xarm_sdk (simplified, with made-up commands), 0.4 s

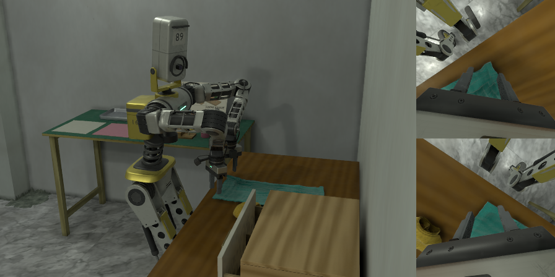R 272 -63 834, -4 0 -100, -69 72 3, 53. L 278 153 835, -4 0 -100, 72 69 -3, 53. Base. Camera 771 -1833 1679, -27 91 -32, 96 28 -2
right.set_servo_cartesian([272.1, -62.9, 833.9, 178.3, -1.8, -136.0])
right.set_gripper_position(412)
left.set_servo_cartesian([278.0, 153.1, 834.7, -178.5, -1.8, 133.9])
left.set_gripper_position(410)
base.move(0.0, 0.0, 0.0)

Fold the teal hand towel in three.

right.set_servo_cartesian([274.0, -48.6, 797.4, 179.8, -0.2, -136.1])
left.set_servo_cartesian([282.1, 158.0, 798.5, -180.2, 0.0, 134.0])
base.move(-0.2, 0.0, 0.0)
